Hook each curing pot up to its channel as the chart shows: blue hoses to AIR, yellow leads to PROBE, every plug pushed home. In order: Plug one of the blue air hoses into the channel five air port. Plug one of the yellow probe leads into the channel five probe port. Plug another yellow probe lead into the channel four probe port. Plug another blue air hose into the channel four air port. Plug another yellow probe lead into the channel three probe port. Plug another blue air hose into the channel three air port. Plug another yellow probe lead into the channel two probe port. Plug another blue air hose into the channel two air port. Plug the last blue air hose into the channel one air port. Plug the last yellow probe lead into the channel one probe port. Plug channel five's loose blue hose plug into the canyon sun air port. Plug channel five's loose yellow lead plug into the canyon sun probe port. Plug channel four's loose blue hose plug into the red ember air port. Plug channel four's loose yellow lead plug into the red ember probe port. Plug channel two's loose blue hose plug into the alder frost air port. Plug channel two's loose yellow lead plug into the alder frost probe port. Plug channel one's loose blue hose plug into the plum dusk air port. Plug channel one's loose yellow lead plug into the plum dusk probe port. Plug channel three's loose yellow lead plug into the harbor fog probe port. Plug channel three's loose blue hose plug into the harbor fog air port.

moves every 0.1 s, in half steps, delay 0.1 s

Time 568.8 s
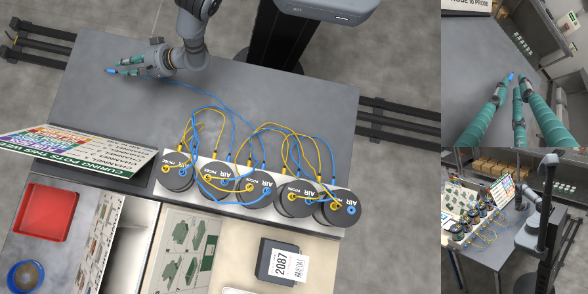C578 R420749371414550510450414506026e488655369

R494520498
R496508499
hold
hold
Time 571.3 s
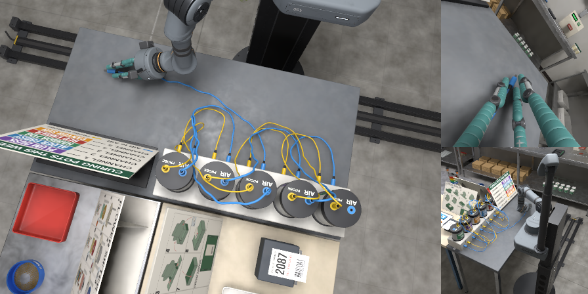C578 R411757372414549510451413506026e482663373

R500500500
hold
hold
hold
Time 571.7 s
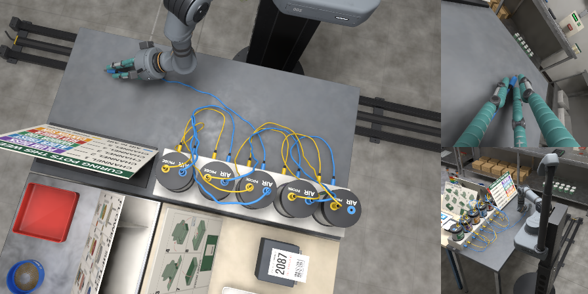C578 R411757372414550510451413506026e482663373

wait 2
R500502500
R500506500500498500474
R500508500
R499510498
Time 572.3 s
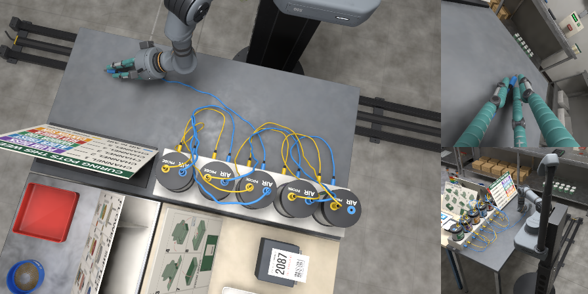C578 R411758372413549509451413505020e482664373

R499508498
hold
hold
hold
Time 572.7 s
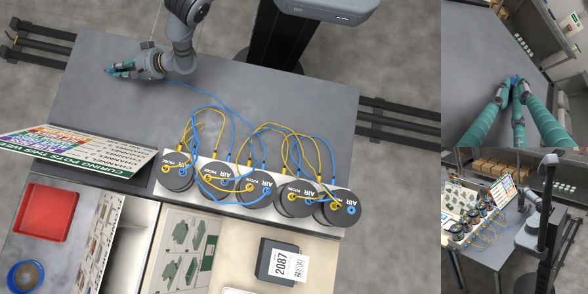C578 R411758372413549509451413505018e482664373

hold
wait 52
R498506499499500498500
R501496502499502498500
R507484504497504497500
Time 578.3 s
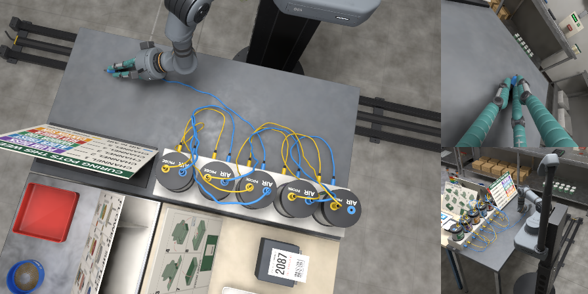C578 R411758372414549509451413506018e482663373

R522466509492508498500
R542456513489510496500
R565460514487514496500
R584470513487516496500
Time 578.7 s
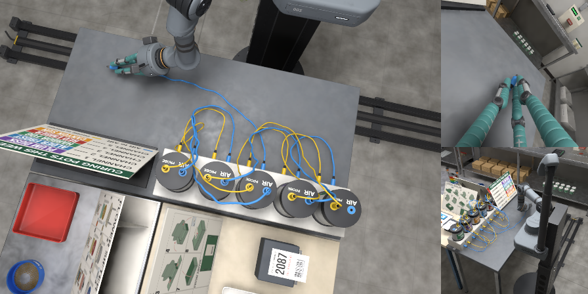C578 R418751375415552510449415515018e487652372

R597480511488516498500
R604486509486516498500
R608490510486518498500e581480456
R608490508487518496500
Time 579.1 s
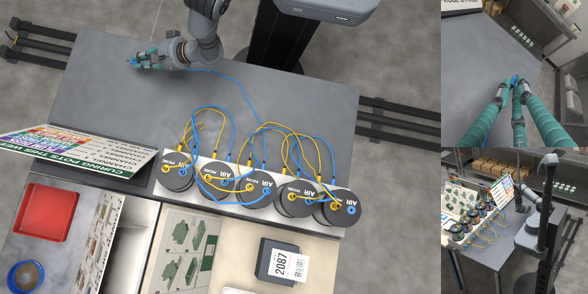C578 R439747376418556513450419530018e501646363

R609488506487518496500
R608486504485518495500
R607484499484518497500
R607482493484520497500e608466475
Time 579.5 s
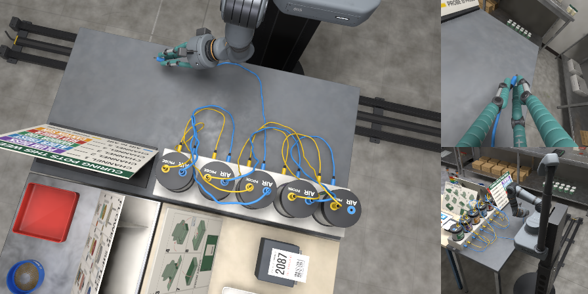C578 R462744377421559516452424545018e523641355

R606480489483522495500e604460488
R607478487481522494500
R607478485481522494500
R607478485481522494500
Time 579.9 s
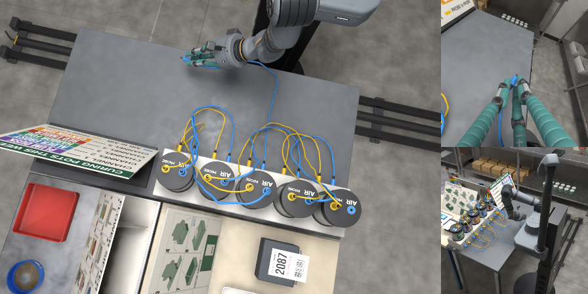C578 R485739375425564518458433562018e545633354

R605478484483522495500
R606478482481522494500e574456517
R603476479481522494500
R600472474481522494500
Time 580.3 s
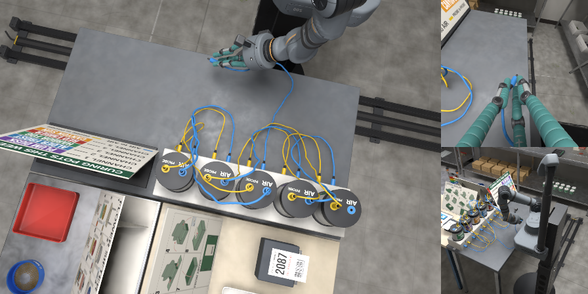C578 R508734371430569519466445576018e562623357

R591466463479524494500
R582462452477526493500e505454516
R575456441475528494500e490452520
R570450436475528494500
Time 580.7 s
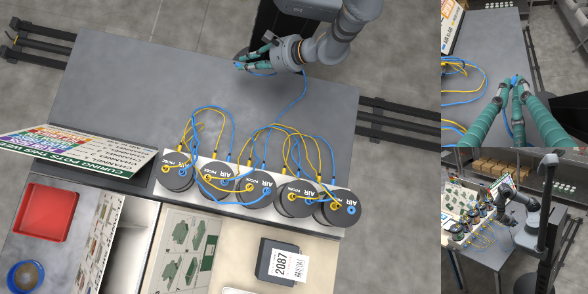C578 R527726363436575518479460589018e565612361

R569448433475526494500
R567448431474526496500
R567448431472526496500
R567446431472526496500
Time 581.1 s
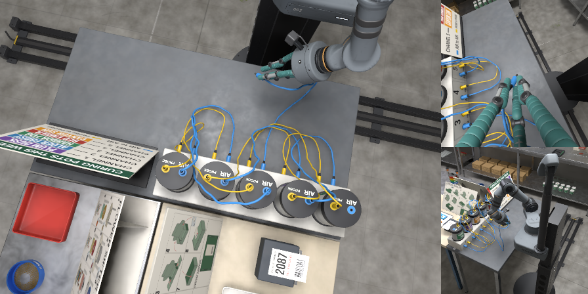C578 R541714348443581515497479598018e563605363

R567446431472526496500
R567448431474526496500
R567450426474526496500
R566454422472526496500
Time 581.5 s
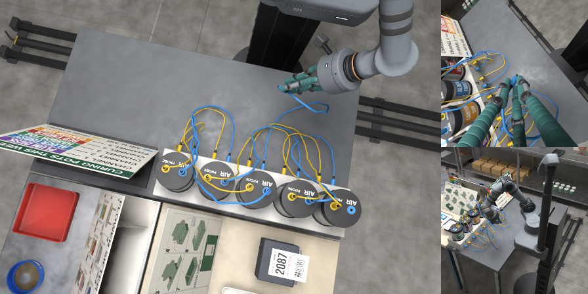C578 R555703334449585510516498599018e565603361

R563460419472526496500
R560464414474526496500
R559468409474524496500
R558470407472524496500
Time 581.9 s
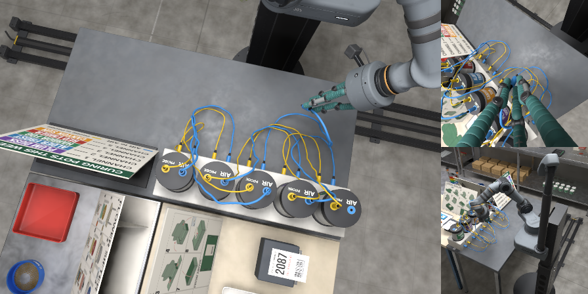C578 R568694316453588503535515592018e571604354

R558470407472524496500
R556470406472524496500
R556470406472524496500e543528457
R556472406474524496500e546536453
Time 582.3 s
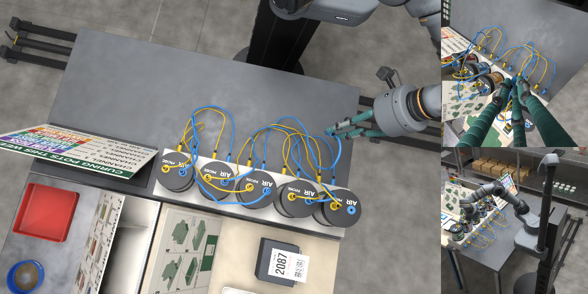C578 R580687297456590495552530580018e579609345

R550482405474522496500
R545494401472522496500
R537506399470524495500
R531514399470524495500
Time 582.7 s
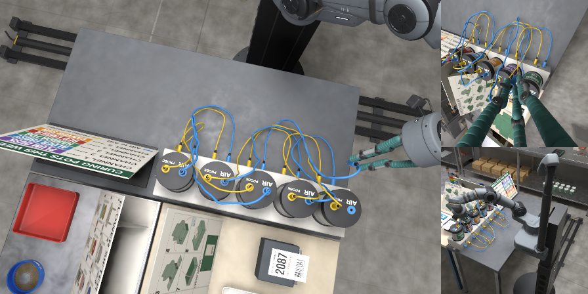C578 R590684276457589487566541562018e590618333

R524524407474520496500
R521534419478516497500
R512538439484512497500
R507540458490506499500
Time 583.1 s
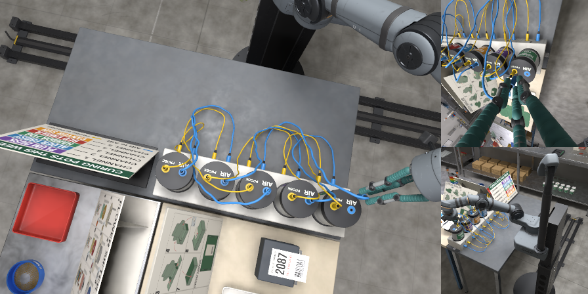C578 R595690258456588479576548544018e598630323

R501532477
R499522489
R499510496498500499500
hold
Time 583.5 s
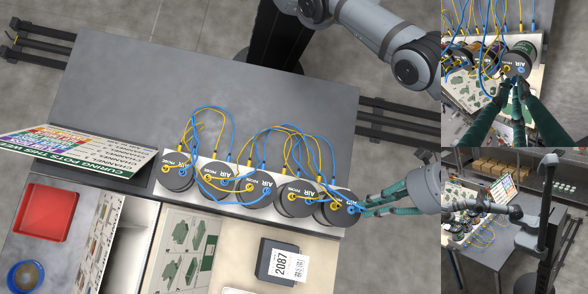C578 R595696254456587477577549541018e598634322

hold
hold
hold
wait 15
R502516501498500499500
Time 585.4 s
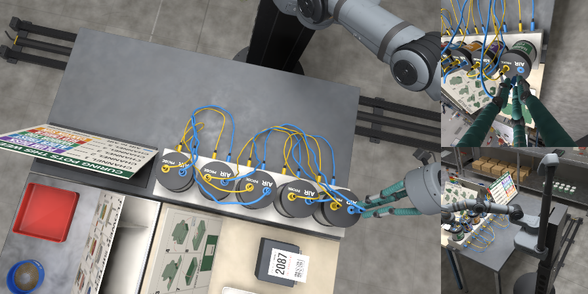C578 R596696254456587477577549541018e598634322

R506530502494500500500
R503528503e494518506
R502514501
R498508499
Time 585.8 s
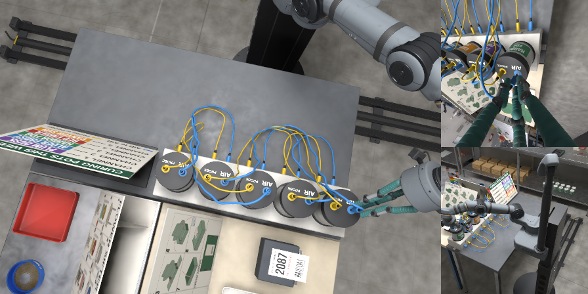C578 R596701254456586474577551539018e597637323

R500508500
R500508500
R500506500
R500506500
